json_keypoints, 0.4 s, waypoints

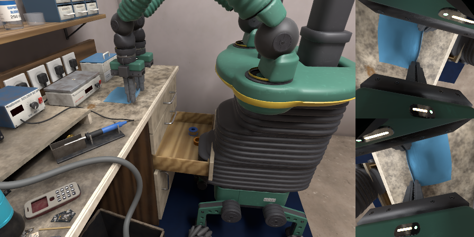R 512 12 357, 3 0 -100, 100 -5 3, 3. L 516 121 357, 2 1 -100, -100 5 -2, 2. Base. Camera 244 833 713, 12 -85 -52, -99 -12 -2
{"right": {"points": [508.1, 12.3, 476.7, 500.3, 12.3, 356.5, 522.8, 11.2, 357.1]}, "left": {"points": [514.1, 120.1, 476.9, 505.1, 121.7, 356.7, 527.5, 120.5, 357.1]}, "base": [0.0, 0.0, 0.000]}

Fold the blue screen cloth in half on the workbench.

{"right": {"points": [547.4, 9.9, 511.4, 539.0, 10.3, 391.2, 562.0, 9.1, 391.8]}, "left": {"points": [553.1, 118.9, 511.5, 544.1, 119.8, 391.3, 566.9, 118.6, 391.7]}, "base": [0.0, 0.3, 0.000]}
